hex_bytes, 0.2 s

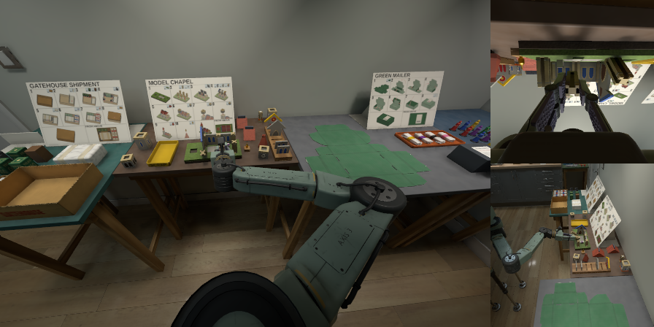R -99 428 555, -16 30 94, -99 -1 -17, 21. Base. Head -5 43. Camera 1346, 0 68 73, 100 0 0

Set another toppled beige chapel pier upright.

76F8148188109D580EFF1800800800800800
